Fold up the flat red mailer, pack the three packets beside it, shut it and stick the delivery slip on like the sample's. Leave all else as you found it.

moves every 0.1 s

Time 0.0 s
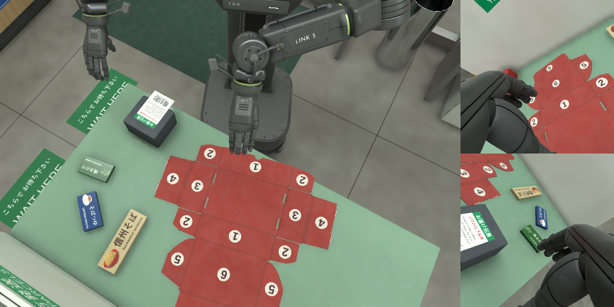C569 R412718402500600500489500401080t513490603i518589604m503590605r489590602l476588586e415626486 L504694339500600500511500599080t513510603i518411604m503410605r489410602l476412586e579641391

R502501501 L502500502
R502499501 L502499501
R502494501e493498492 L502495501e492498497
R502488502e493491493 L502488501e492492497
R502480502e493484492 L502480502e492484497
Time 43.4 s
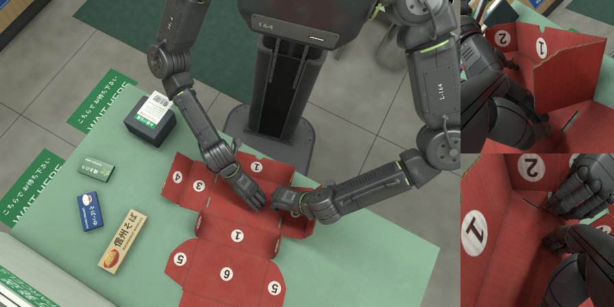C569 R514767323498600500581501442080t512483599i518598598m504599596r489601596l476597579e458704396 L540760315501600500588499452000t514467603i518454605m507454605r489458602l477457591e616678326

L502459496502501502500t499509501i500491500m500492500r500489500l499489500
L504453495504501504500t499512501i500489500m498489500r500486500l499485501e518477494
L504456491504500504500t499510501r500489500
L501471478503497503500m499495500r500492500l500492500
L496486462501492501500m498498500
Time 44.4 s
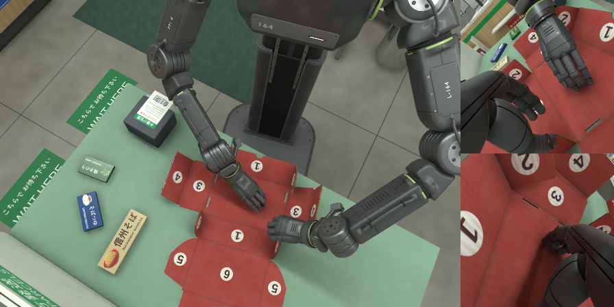C569 R513767323499600500581501442080t512483599i518598598m504599596r489601596l476597579e458704396 L537743289498600502595503470025t513479605i518442605m503442605r489442602l476440592e613672320

L496512483t501484496i500507499m500503499e487503497
L499518493t500498500i500501500m500501500
L500523497t501490497i500505499m500504499
L500523499t499507502i500498501m500501501
L499519500t499503502i500500501m500501501r500502500l500503500
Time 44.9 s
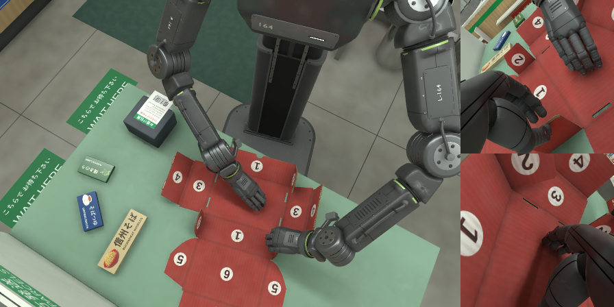C569 R514767323499600500581501442080t512483599i518598598m504599596r489601596l476597579e458704396 L536750285498600501596502473010t514469603i518447605m503446605r489444602l476442592e607674320

L500512499t499502502i500503501m500504501r500505500l500505500
Lt500497501i500505500m500505500l500505500
L500503499t500495500i500506500m500506500r500505500l500505500
Lt500495500i500506500m500506500r500505500l500505500
Lt500494500i500506500m500506500r500505500l500505500
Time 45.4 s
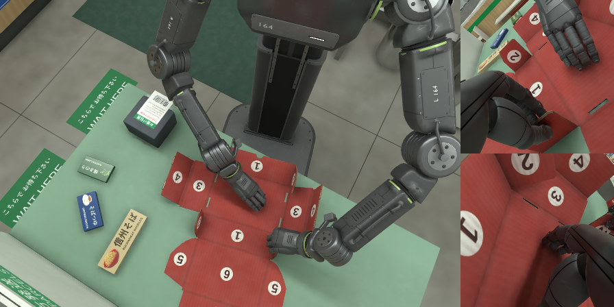C569 R513767323499600500581501442080t512483599i518598598m504599596r489601596l476597579e458704396 L536753285498600501596502473005t513469605i518452606m503452606r489451602l476449592e606676320

Lt500495500i500506500m500506500r500505500l500505500
Lt500494498i500504499m500502499r500507500l500507500
Lt502480491i499510495m500505497r500506500
Lt504468481i499516491m501508494r501505498
Lt505466478i499517490m501509494r501507497
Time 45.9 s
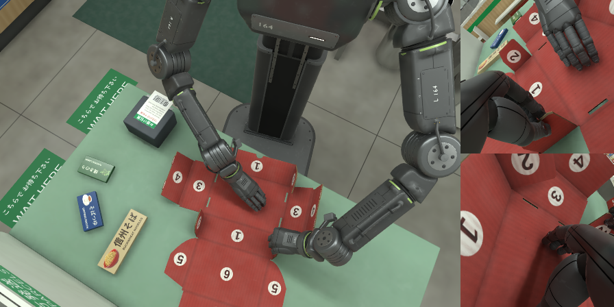C569 R514767323499600500581501442080t512483599i518598598m504599596r489601596l476597579e458704396 L536753285498600501596502473000t513466604i517456605m503455605r489456603l476457592e606676320

Lt505466479i499519491m501510495l501502500
hold
hold
Lr502508497l500501500
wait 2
L500500501
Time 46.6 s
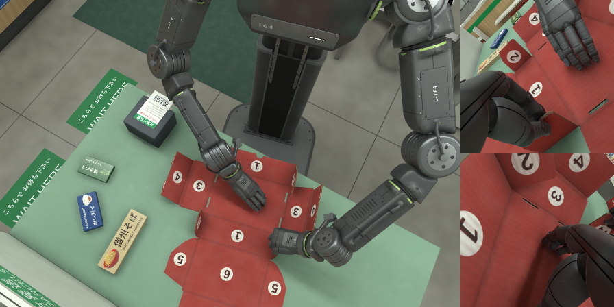C569 R513767323499600500581501442080t512483599i518598598m504599596r489601596l476597579e458704396 L536753285498600501596502473000t513466604i518457605m506456605r488457603l476459592e606676320

L500499504499499498500
L500499508498499496500r502509496
L500499512497498495500
L500500517497497494500
L500501521497495493500
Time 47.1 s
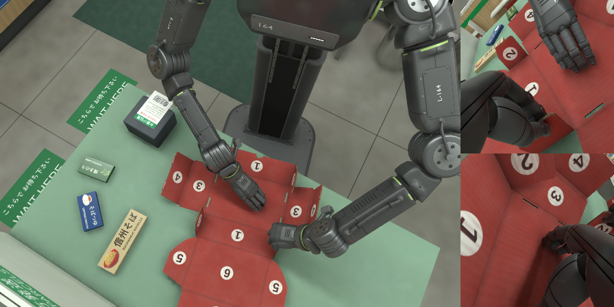C569 R513767323499600500582501442080t513483599i518598598m504599596r489601596l476597579e458704396 L536752288504600496597496475000t512467604i518457605m506457605r488457603l475459592e609674320

L499504525496492491500i498517491m498508495l502501499
L498507527496488490500e506490496
L498511528496485491500t507465479i498516492m499507497r503509496l507503498e504494498
L498513527497482494500t509464479i498514493m501504499e503501502
L498517524497480498500
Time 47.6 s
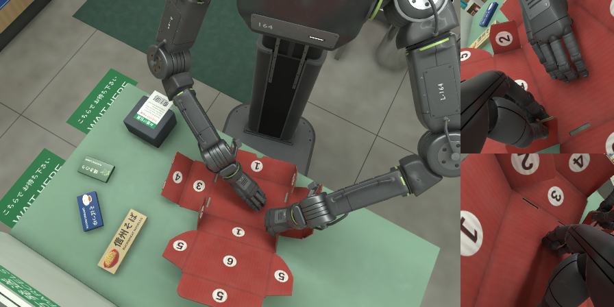C569 R513767323499600500582501442080t512483599i518598598m504599596r489601596l476597579e458704396 L534753298516598490598483493000t509467604i518458605m503457605r490457603l479456592e611671319

L499518521498479502500t510464479r501508496l500503499
L499519517498479505500t511465479m501505497l497503499
L500519514499480508500
L500519510499482510500
L501518508500485511500
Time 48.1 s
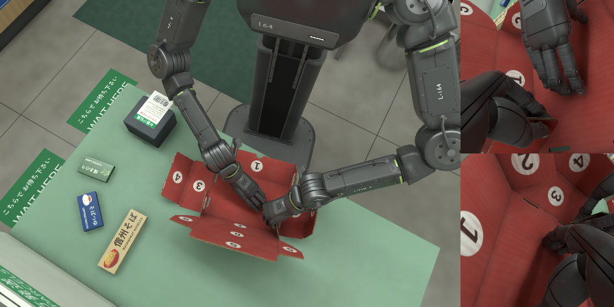C569 R514767323498600500581501442080t512483599i518598598m504599596r489601596l476597579e458704396 L533759304510599489598492519000t510467604i519457605m503456604r489456603l477456592e615679325

L502519505500488510500
L503520504501491508500t511465479i497516491r502509495l498504499
L503519502
L503516500501497503500
hold
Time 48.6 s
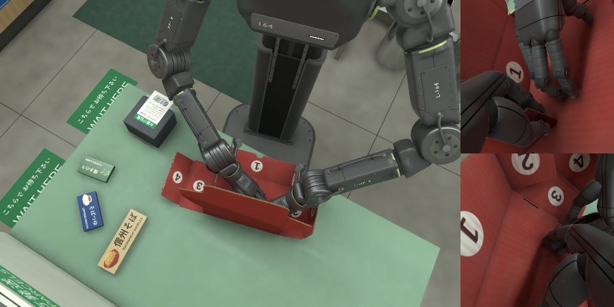C569 R514767323498600500581501442080t512483599i517598598m504599596r489601596l476597579e458704396 L532763305502599489596501527000t513465604i518456605m504456604r489457602l476458592e617684332

Li498519490m500506498r502507497l499503499
hold
hold
R498502502499501500500t501514505i500492504m500500502l500501499
R497488503495503498500t501503502i500499500m500503500r500503498l499503497
R492467505489504493500t499492495i500507495m500507497r500506495l499504496
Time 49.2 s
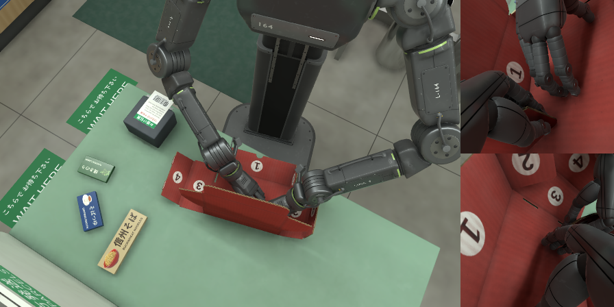C569 R513767324498600498581500441080t511487601i517595600m503600598r489601596l476597578e457704398 L532763305501599489596502527000t513465604i518456605m503456605r490457602l476458592e617685332

R487447506484504488500t500486492i500512492m500508496r500507495 Lt505467480m501509495r500504498l501502499
R477433509485501484500t500487492r500505496l499503496
R470431511489497481500t502493495l499503496
R468445510499492480500
R469466509507488481500
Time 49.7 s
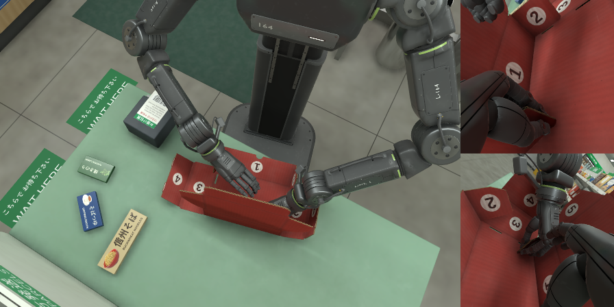C569 R505743327520596482578474443080t512472592i517607592m503608594r489608590l476600575e439695408 L532764305501599489596502528000t512465604i518456605m502456605r489457601l476458592e617685332

R472487506516485480500l499503497
R475501504522485478500
R478510504524488475500
R481514504523493475500
R485514505519497477500
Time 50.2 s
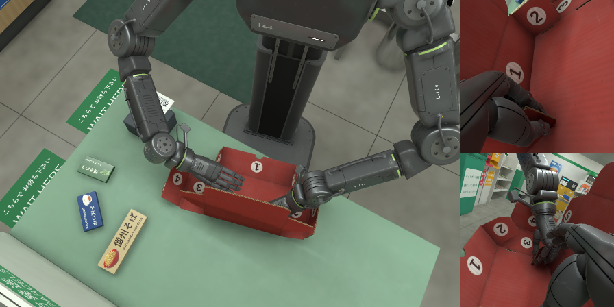C569 R495742330549586514578464448080t513472592i517607592m503608594r489608590l475603572e436691401 L532764305501599489596502528000t513465604i518455605m502456605r489457601l476458591e617685332

R488512504514499481500
R493509503509500487500
hold
hold
hold
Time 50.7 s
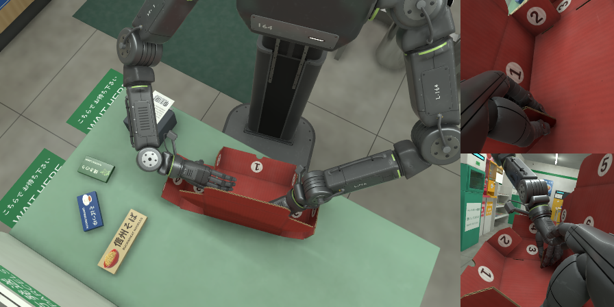C569 R492745332564573525571458444080t513472592i517607592m503608594r489608590l475603572e440694398 L532764305501599489596502528000t512465604i518456605m502456605r489457601l476458592e617685332

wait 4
R502500499
Ll500501500
hold
hold
hold
Rt503502501i501501500
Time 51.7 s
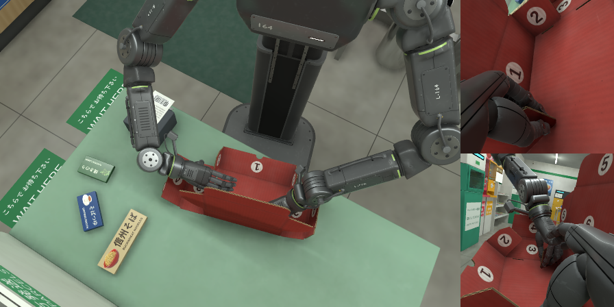C569 R492745331563573525571458444080t513472592i517607592m503608594r489608590l475603572e440694398 L532764305501599490596502528000t512465604i518455605m502456605r489457601l476458592e617685332

Rt523519508i503505497m500504499r500501500
Rt545547505i507510492m500513497r498506497l497500499
Rt547575490i509513488m501518493r494512493l492501498
Rt525580475i508510489m501516492r493511492l487501497
Rt505556477m501511492r494509492l489502496 Lt507467479m502508496l500502499
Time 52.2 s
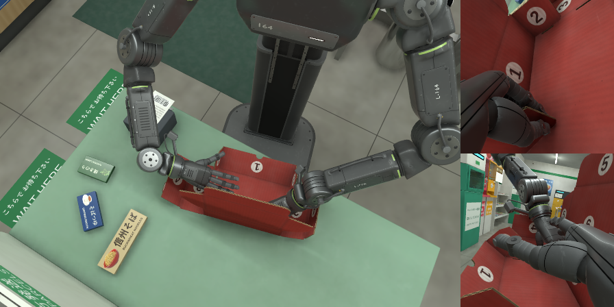C569 R492745331563573525571458444060t567552583i528622580m504628586r483620583l465603572e440694398 L532764305501599490596502528000t513465604i518455605m502456605r489457601l476458592e617685332

Rt493531485l492502496
Rt494513493l495501497
Rt495506498r499501499
R501509500t497503499
R501526500
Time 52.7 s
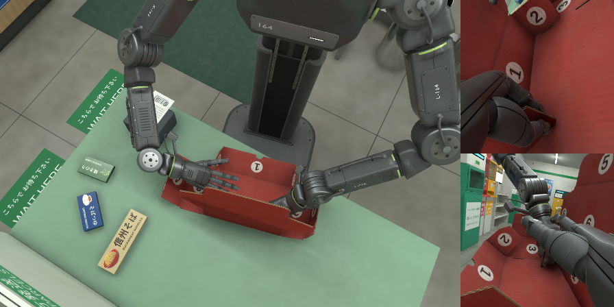C569 R492747331563573525571458443041t559573573i529623578m505632582r481625578l458604569e441694397 L532764305501599489596502528000t513465604i518455605m505456605r489457601l476458592e617685332

R501537500
R501539500
R501532500
R501525501
R500517501
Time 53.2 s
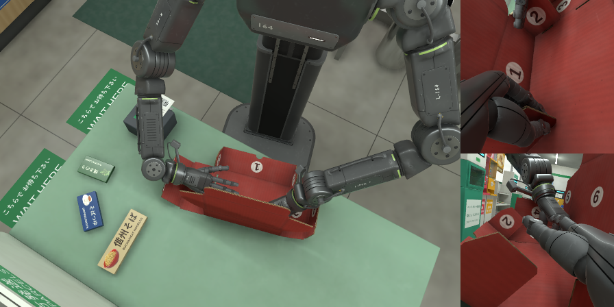C569 R493759331564573524571457444041t558574573i529623578m505632582r480625578l459605568e449698392 L532764305501599489596502528000t513465604i518455605m505456605r489457601l476458592e617685332

hold
hold
R500509501l498498502 Lt507467480r502505498l502503499
Rl498497503
R500508502
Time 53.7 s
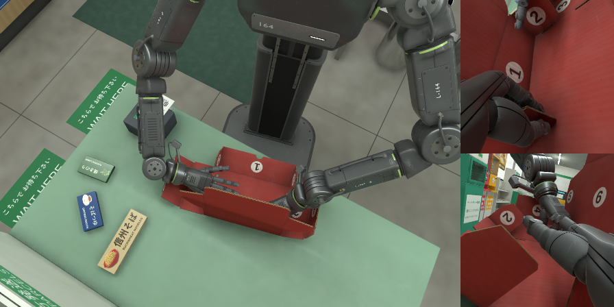C569 R493760331562576521572456446041t558574573i529623578m505632582r480625578l460605568e449698392 L532764305501599489596502528000t513465604i518455605m505456605r490456602l477458592e617685332

Rl497497502 Lt505474487i499516493m500507497r500503499l501502499
Rl497498501 L502506502t502491497i499505498m500502499r500501500l500501500
Rl496498500 L502504503t500501500i501500500m500499500r500499500l500499500
L502501504i501499500m500499500r500499500l500498500
Rl496499499 L502495505t501501499i501497500m500498500r500498500l500498500
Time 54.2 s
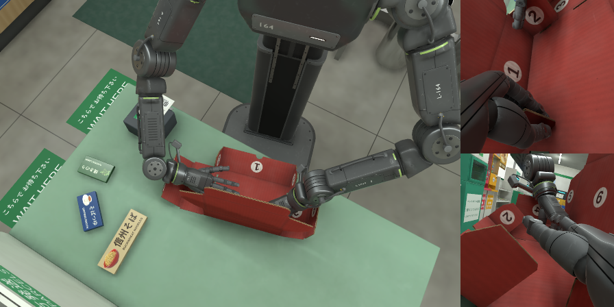C569 R493760330561576521572456446041t558574573i529623578m505632582r480625578l459603570e449698392 L533764306502599490596501528001t512468604i517454606m505454605r490454602l476455592e617685332

Rl496499498 L503480506501504500500t501501499i500497500m500497500r500498500l500498500
Rl497499498 L504464506500510500500t501504500i500494500m500494500r500494499l500494500
Rl497500497 L506452506501519499500t500511500i500489500m500489500r500493499l501486499
Rl497500496 L509449507501526498500t500511500i500490500m499490500r500489500l501486499
Rl497501496 L511460508503530497500l501492499
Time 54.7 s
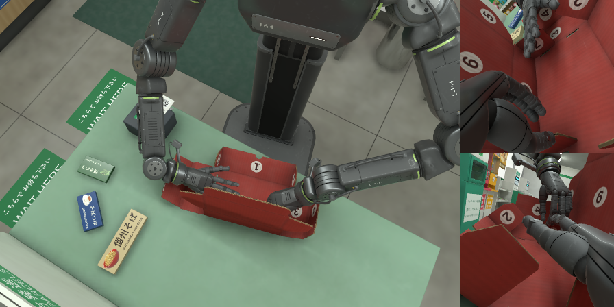C569 R493760331561576521572457446041t558574573i529623578m505632582r480625578l458605567e449698392 L536748308501599490600500507023t513478604i517443605m504443605r490444602l477441592e623674327

Rl498500497 L514476509504529498500t500503500l501497500e503455475
Rl498501498 L518491510506525499500m499499500l500499500
Rl498498502 L520498512508520501500
Rl498497504 L520501513508513502500
Rl499496505 L517503514507507502500t500498500i500503500m500502500r500502500l500503500
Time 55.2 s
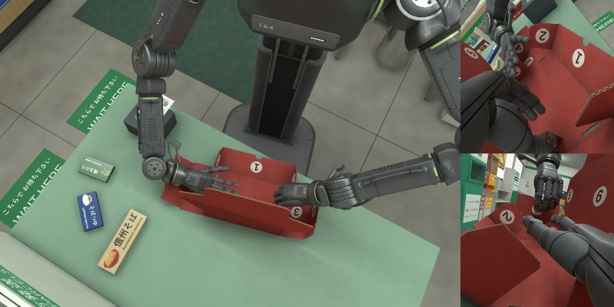C569 R492761330562576521572457446041t558574573i529623578m505632582r480625578l458606564e449698392 L543745314499600498597501477026t513480604i517442605m503441605r490441602l477439592e626662321

Rl499497505 L512506515504503502500t500496500m500501500r500503500
Rl499497505 L507511515t501485497i500509498m500504499
Rl499497505 L504515515t500499500i500501500m500500501
Rl498496505 L503518514t501490497i500506498m500504499
Rl498496505 L502518512t499506502i500497501m500500501
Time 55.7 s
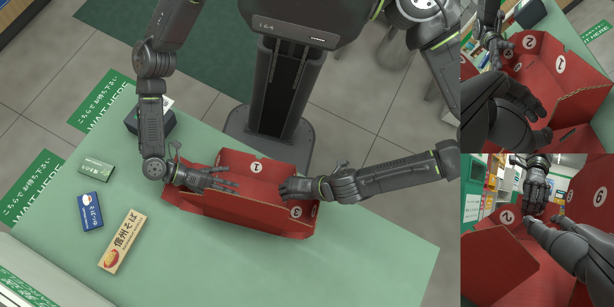C569 R493760330562576521572457446041t558574573i529623578m505632582r480625578l458605568e449698392 L546750320497600501597503476011t514471603i517449604m503445605r490444602l477442592e628664323

L501515509t499503501i500501500m500502500r500502500l500503500
Lt499502502i500502501m500504501r500504500l500505500
Lt500497501m500505500r500504500l500505500
Li500504500m500505500r500504500l500505500
Rl499497503 Lt500495500i500505500m500506500r500504500l500505500
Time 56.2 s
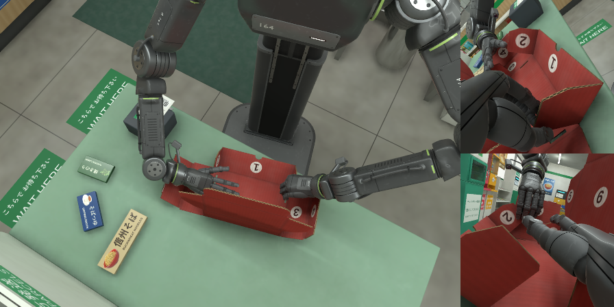C569 R493760330561576521572457446041t558574573i529623578m505632582r480625578l458604569e449698392 L546753322497600501597503476008t513471605i517451605m503450606r490449602l477448592e628666324

L499500500t500494500i500505500m500506500r500504500l500505500
Lt500494500i500505500m500506500r500505500l500505500
Lt500494500i500505500m500505500r500505500l500505500
Rl498499501 Lt500492497i500504498m500502499r500508500l500506500
Lt502478489i499511494m501505496
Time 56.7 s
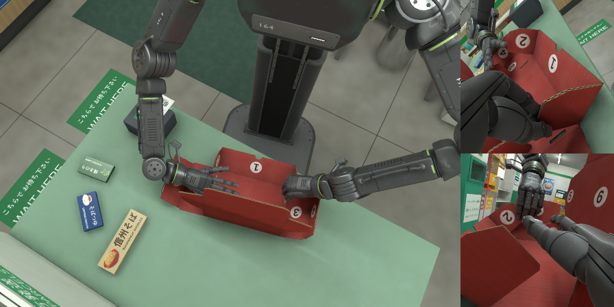C569 R493760330561576521572457446041t558574573i529623578m505632582r480625578l458604569e449698392 L546753322497600501597503476000t513467605i518455606m503455606r490458602l476457592e628666324

Lt505467480i499517490m501508494
Rl499498502 Lt505467479i499519490m501510494
Lt505469481i499520490m500511494r500501500l500501500
Lm500512494
Rl498499500 Lt504470482
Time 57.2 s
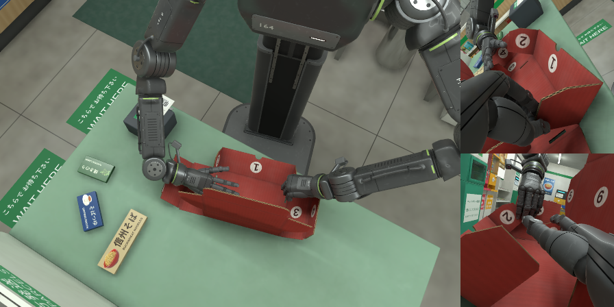C569 R493760330561576521572457446041t558574573i529623578m505632582r480625578l459603570e449698392 L546753322497600501597503475000t513464604i518455605m503455605r490461602l477459592e627666324

Rl498500499
hold
Rl498500498
Rl498500498
Rl498500498
Rl498500498
Rl498500498
Rl498500498
Rl498501497
Rl498501497
Rl498501497 L499500501
Rl498501497
hold
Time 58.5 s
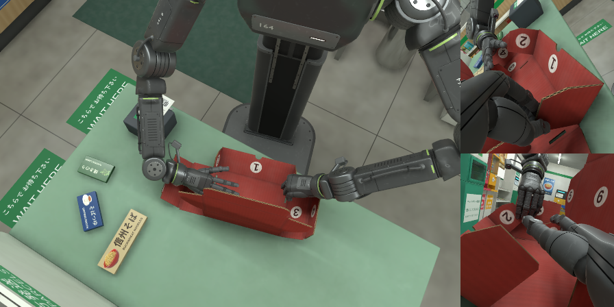C569 R493760330561576521572457446041t558574573i529623578m505632582r480625578l458606566e449698392 L546753322497600501597503476000t513464604i518455605m504455605r490461602l477459592e628666324

Rl498500497
Rl498500498
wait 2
L499500500500499500500
Rl498499499 L498501499500498499500
Rl498499499 L496506494500500497500e490500494
Rl498499499 L492512488499503496500
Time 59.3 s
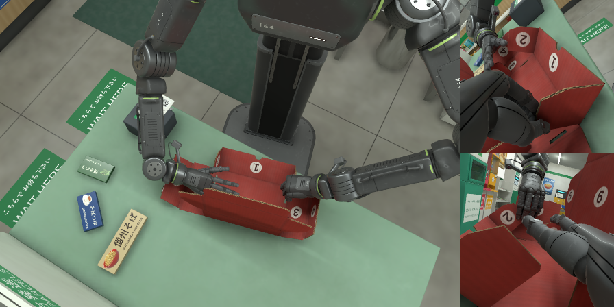C569 R493760330561576521572457446041t558574573i529623578m505632582r480625578l458607565e449698392 L546753321498600501597502476000t513464604i518455605m504455605r490461602l477459592e627666324

L490516484499507495500
Rl499499499 L488519485499510495500
Rl499499499 L489520488499513496500
R500508504505500498500l499499499 L490520490499514498500t505471482i498521489m500513492
R501510504502500499500t501499501l498499499 L492521491500514501500t505469481i498519490m500511494
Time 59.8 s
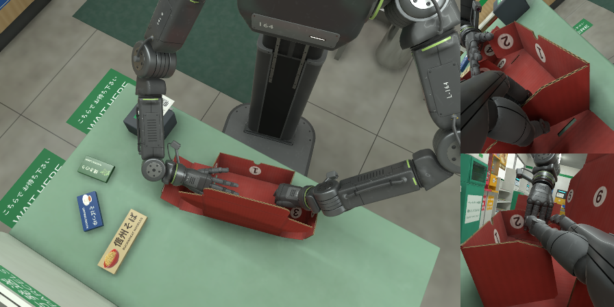C569 R492760330561576522572457446039t556575572i529623578m505632582r480625578l459606565e449698391 L541759315503600499592497462000t513464603i518455605m506454606r490461602l477459592e618669321

R501512502497501500500t503497501l498499499 L493520493501513502500
R499513500492501501500l498499499 L495513497
R499515499487501502500t500499500l498499499 L497508499
R499515498486501503500l498499499 L499505500499502501500
R499514498488500503500l498499499
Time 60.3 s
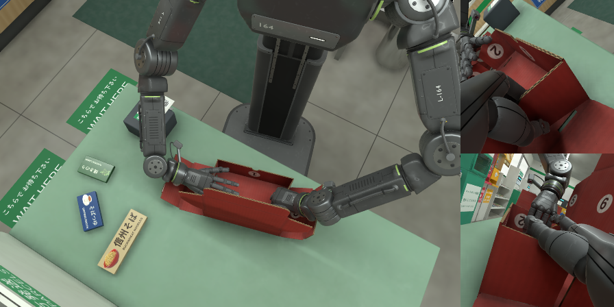C569 R492763328558581506574451455039t556576571i529623578m505632582r480625578l457606566e450699394 L540763314501600501588500453000t513464603i518455605m503454606r490461602l477459592e613674321

R500512500493500502500t501499501l498500498 L500502500
hold
Rt503496503l499501497
Rt503495504l500501497
Rt504493505l500501497
Rt503494505l500501496
Rl500501496 L500499501t502483492i499510496m501506497
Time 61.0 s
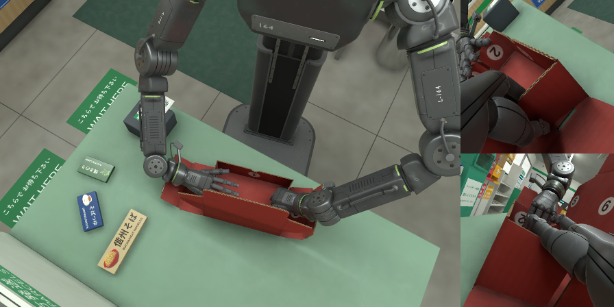C569 R491764327556583503575450457037t556577570i529623578m505632582r480625578l457606566e450699395 L540763314500600500588500453000t513464603i518455605m503454606r490461602l477459592e613674322

Rt503494505 L500497500t499500500i500501500m500501500
Rt502494505l500501497 L500494500t500501500i500499500m500499500r500499500l500499500
Rt502493506l500501497 L500491500t500501500i500499500m500498500r500498500l500498500
Rl500501497 L500484500501498501500t501501499i500498499m500497499r500497500l500497500
Rt504492505l499501497 L501474500503494505500t501502500i500498500m500497500r500496500l500496500
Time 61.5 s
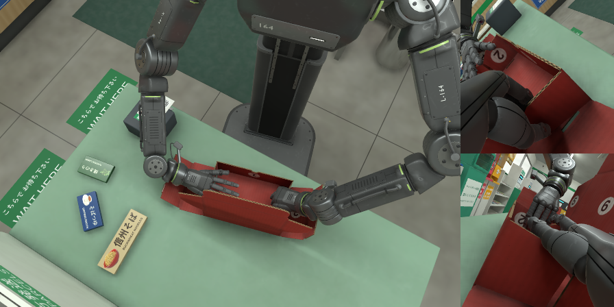C569 R491764327556583503575450457037t553577572i529623578m505632582r480625578l459607565e450699394 L540760314500600500589500454003t512467604i518452605m503451606r490458602l477457592e614673321

Rt505492505l499500497 L503462501506489510500t500509500i500491500m500492500r500487500l499490500e530485505
Rt507491505l499500498 L506452502509483515500t500514500i500487500m500488499r500483501l500482500e541484512
Rt509490505l499500498 L512445502512478520500t500518500i500484500m500488499r500481500l499480500
Rt508490504l499500498 L518441501513474524500t500518501i500484500m500486500r500482500l500484500
Rt506492504 L527444500512474526500i500490500m500489500l500487500
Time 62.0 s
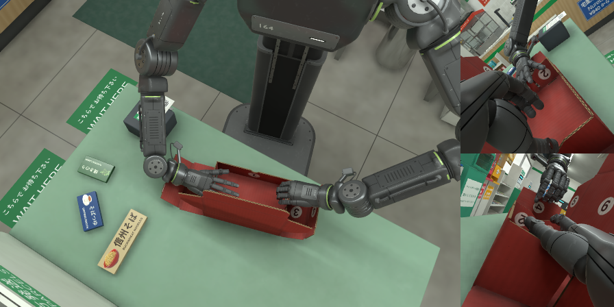C569 R491764327556583503575450457040t556575573i529623578m505632582r480625578l458606565e450699395 L543739315474596510594528481042t513488605i518432606m503434606r490434602l476433592e631667328

Rt506491504 L536450498509476525500r500492500
Rt507490504 L547466497504484521500t500502500
L560487496499493514500e536493545
Rt507490504 L565508495496503509500e523498535
L563523495495509505500
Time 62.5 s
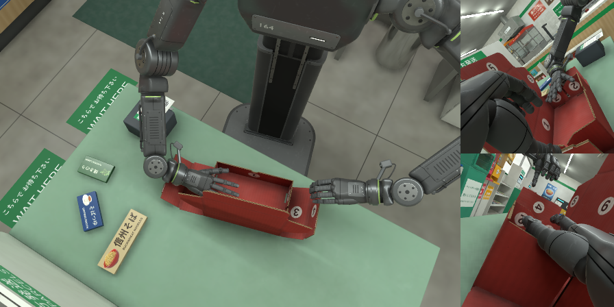C569 R492763327556583503575451457042t559573573i529623578m505632582r480625578l458606565e450699394 L564730314451587508587550495050t512492605i518430605m503429605r489429602l477427592e650664347

L548535496496512504500
Rl498500497 L528545497497512503500e483533503
Rl498500497 L510549499499511503500
Rt504492505l499500497 L500547501500508503500
Rl499500497 L489535504
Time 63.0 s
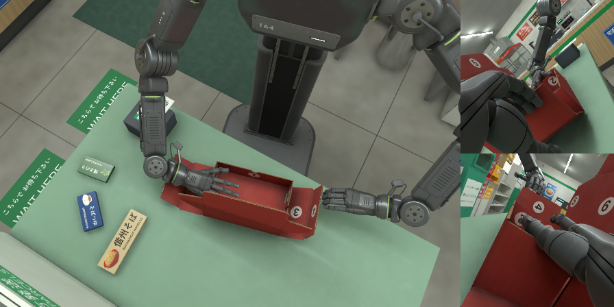C569 R492763327556583503575451457043t560572573i529623578m505632582r480625578l457606565e450699394 L573748313447584513582554481050t512492605i518430605m503429605r489429602l477427592e644675349

Rl500501497 L477520507500502501500
Rt502494504l500501497 L466504510
Rt501494504l500500498 L461493511
Rt501495504l499500498 L459487511
Rl499500498 L458487511e495501494
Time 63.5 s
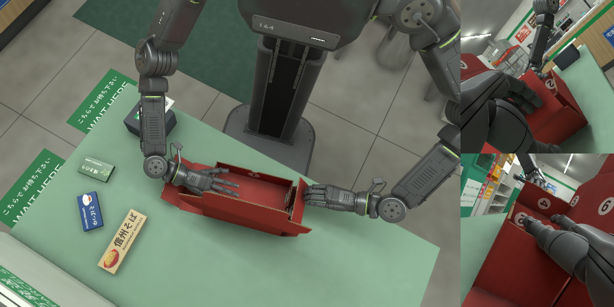C569 R492763327556583503575451457041t558573573i529623578m505632582r480625578l458606565e450699394 L560748316447584513581554480049t512492605i518430605m503429605r489429602l477427592e639681348

Rt503494504 L460490511500500501500t500501500i499499500l500499500
Rl500501497 L466495509501500503500i499498500
Rl500501497 L472499507501500505500
Rl500501497 L477502506501500506500i500498500
Rl499500497 L479505506500500500500t500502500i500497500m500496500r500498500l500499500
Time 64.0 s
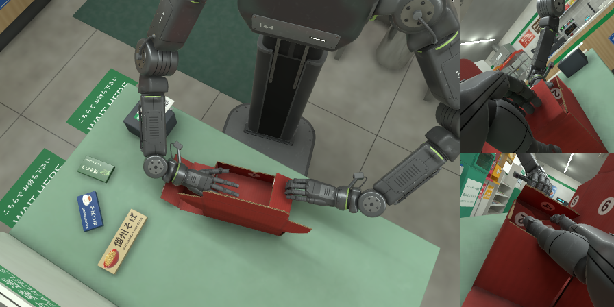C569 R492764327556583503575451457041t558573573i529623578m505632582r480625578l458606565e450699394 L547747319443581514578559480051t512493605i517428605m503430605r489429602l477426592e635684347

L478508507497500488500i500498500
L480507505496500483500m501496500
L487504503
Rt504494504l499500498 L494501501
Rt504494503l499500498 L498500501499500498500
